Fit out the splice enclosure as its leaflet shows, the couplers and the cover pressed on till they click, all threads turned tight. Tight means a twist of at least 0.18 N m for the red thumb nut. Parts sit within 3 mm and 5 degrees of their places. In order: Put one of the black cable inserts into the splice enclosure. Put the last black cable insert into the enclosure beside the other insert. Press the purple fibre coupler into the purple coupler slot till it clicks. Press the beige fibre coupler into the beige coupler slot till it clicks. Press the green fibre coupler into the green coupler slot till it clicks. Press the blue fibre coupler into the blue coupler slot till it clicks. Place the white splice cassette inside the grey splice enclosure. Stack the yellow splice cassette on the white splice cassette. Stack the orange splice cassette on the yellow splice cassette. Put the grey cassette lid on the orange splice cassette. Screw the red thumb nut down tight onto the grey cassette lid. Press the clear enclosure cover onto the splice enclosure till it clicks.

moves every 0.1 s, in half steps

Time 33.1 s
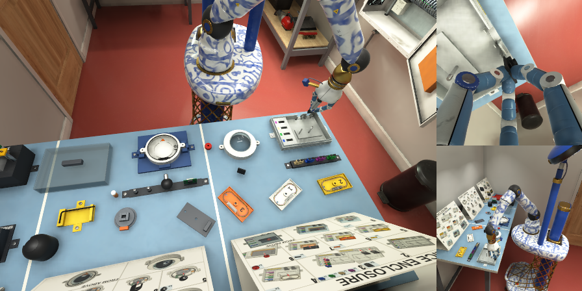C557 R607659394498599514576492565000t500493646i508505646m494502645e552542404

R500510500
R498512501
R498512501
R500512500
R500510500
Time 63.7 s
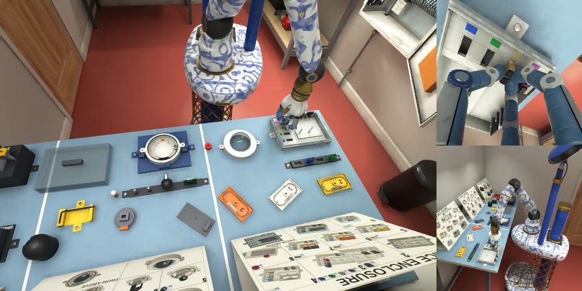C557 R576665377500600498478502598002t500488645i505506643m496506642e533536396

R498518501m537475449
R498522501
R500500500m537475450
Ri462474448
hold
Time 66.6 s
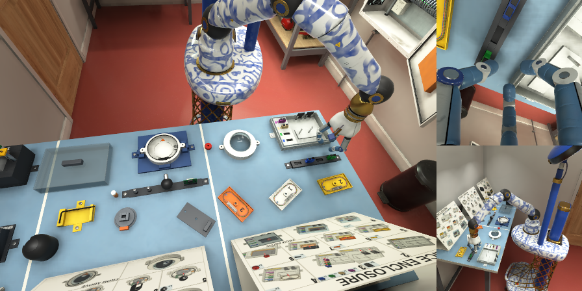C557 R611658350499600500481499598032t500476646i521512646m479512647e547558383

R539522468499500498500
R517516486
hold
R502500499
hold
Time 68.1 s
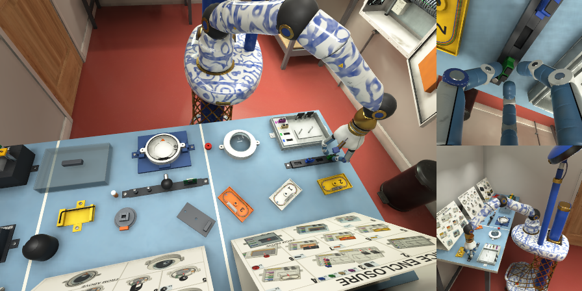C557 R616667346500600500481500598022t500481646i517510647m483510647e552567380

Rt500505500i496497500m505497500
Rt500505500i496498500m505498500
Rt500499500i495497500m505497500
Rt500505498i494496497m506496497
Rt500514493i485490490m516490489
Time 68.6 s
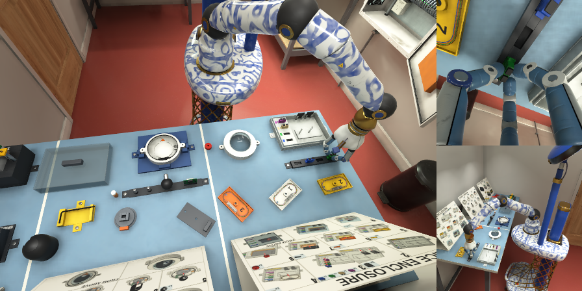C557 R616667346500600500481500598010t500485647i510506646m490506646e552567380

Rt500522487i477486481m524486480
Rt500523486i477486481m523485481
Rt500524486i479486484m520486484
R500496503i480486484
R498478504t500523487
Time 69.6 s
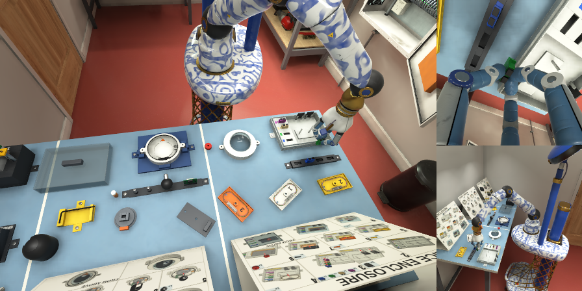C557 R600656356500600499481501598004t500486646i506506643m495506643e541550385

R382498574
R388508572e449436548
R414520556
R444530536
R474524516
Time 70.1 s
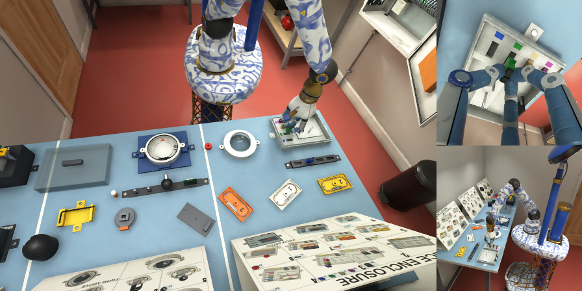C557 R578660370499600500481500598004t500486646i506506643m495506643e530537394

hold
R498500501
hold
hold
R500502500497500500500
R499504498495500497500
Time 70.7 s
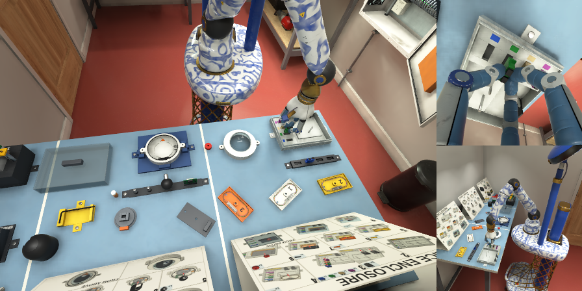C557 R578661370498600499481500598004t500486646i506506643m495506643e530537394

R499506498
R499506498
R500506500
hold
R500502500
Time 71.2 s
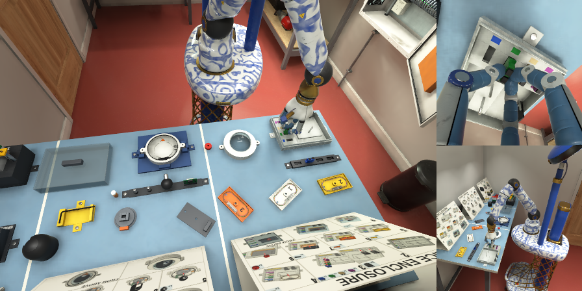C557 R578662370500600498481502598004t500486646i506506643m495506643e531537394

R500502500
R500504500
R498504501
R500506500
R500508500
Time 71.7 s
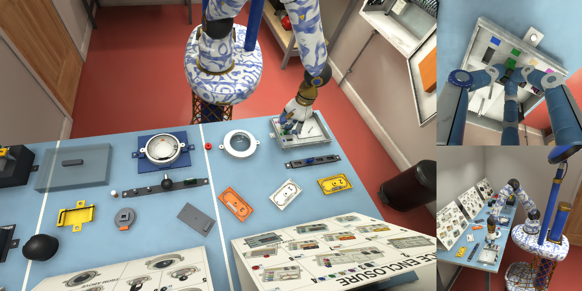C557 R578663370500600498481502598004t500486646i506506643m495506643e531537394

R500506500
hold
hold
R500500500t500527482i475483477m525482477
R500504500t500538468i464477456m536476456
R500508500t500541463i461475448m538475448
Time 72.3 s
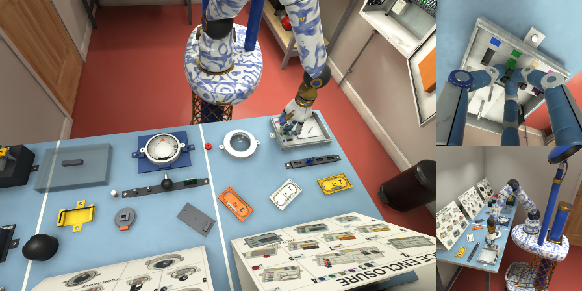C557 R578664370500600498481502598003t500487646i505506643m495506643e532538393

R500512500
R498512501
R498516501t500540465
R498520501
R500500500m537474450
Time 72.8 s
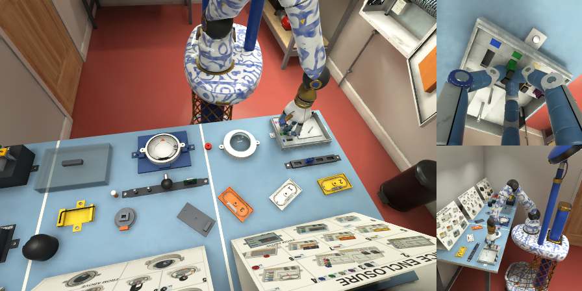C557 R578666370500600497481503598003t500488644i505507643m496507642e533539393

hold
Rm537474449
hold
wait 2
R498500501t500538468i463475452m536475453
R498498501t500521487i478485481m522485481
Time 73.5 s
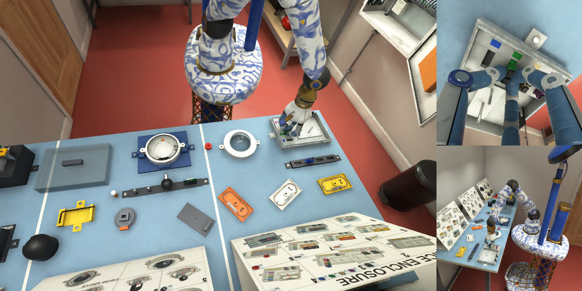C557 R578666370500600498481502598003t500488645i505507643m496507642e532539392

Rt500499500i499500500m501500500
Ri501500500m499500500
Rt500499500i501501500m500501500
R498500501t500500499i501501499m499501499
Rt500498499i501501499m498501499
Rt500495500i506502501m493502501
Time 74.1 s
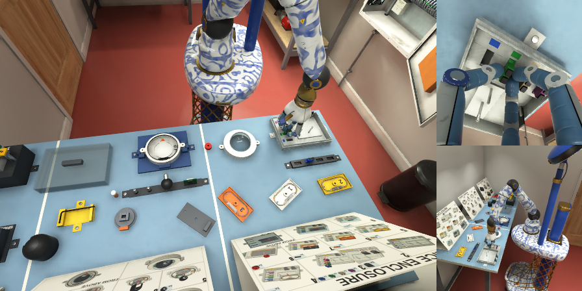C557 R578665370500600498481502598011t500483645i509508643m493509643e532539393

Rt500494501i508502503m491502503
R502496499t500494501i508502503m491502503
R502476496t500496501i508503502m492502502
R509458485m494502501
R529462450
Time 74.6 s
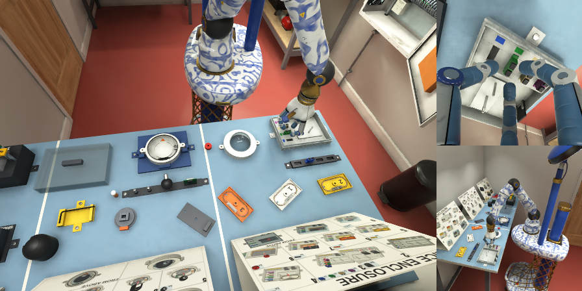C557 R578661369500600498481502598029t500476646i519512647m481511646e530537394

R552480413502500499500
R567496390504500499500i501500500m499500500
R564502390
R549512415
R531520446500502500500
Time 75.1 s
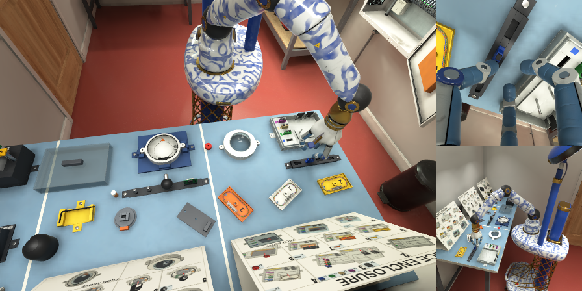C557 R593660344500600500481499598032t500476646i521512647m479512646e536551381

R515516474
R506508492499500498500
hold
R500498500
R500500500
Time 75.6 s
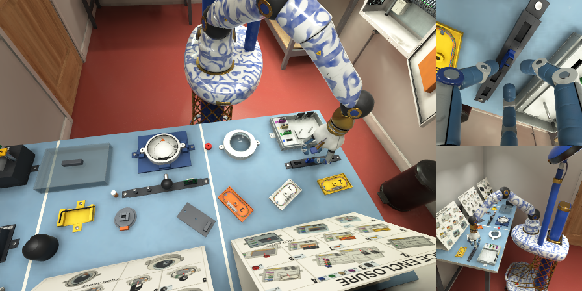C557 R595661342500600500481500598032t500476646i521512647m479512646e537555379

R497512503
R495524504
R497526503500502500500
R498522501t500503500i497498500m502499500
R498514501t500505500i496497500m504498500
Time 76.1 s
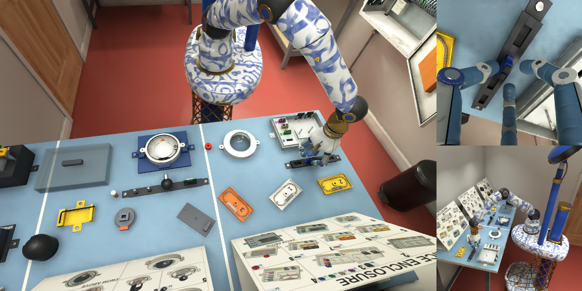C557 R594667342500600500482500598029t500478647i520511647m480511646e538557378

Rt500505500i496497500m504498500
Rt500505500i495497500m504498500
Rt500505500i495497500m504498500
Rt500505500i495497500m504497500
Rt500505500i495497500m504497500
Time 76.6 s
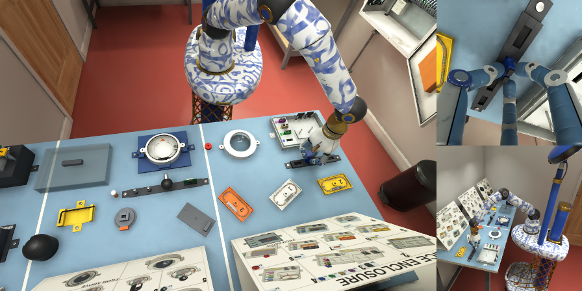C557 R594667342500600500482500598016t500484647i514508647m486509647e538557378

R500500500t500499500i499500500m504497500
Rt500505497i493496496m506496497
Rt500515492i483489488m516490489
Rt500523487i475485481m524486482
Rt500524486i479485483m521486483
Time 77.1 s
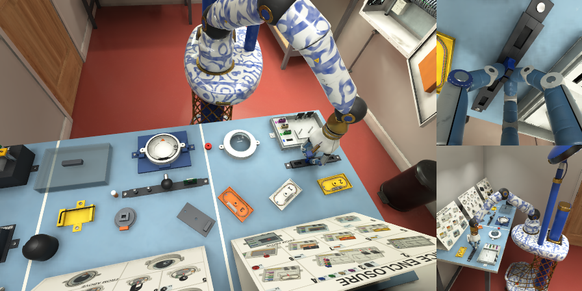C557 R594667342500600500482500598004t500486646i505505643m494506643e538557378

Rt500525485i482485485m517486486
R500496503i483485486
R500480503t500523486m516486487
R495462507i484484486
R479452531501500502500t500525485m515485487
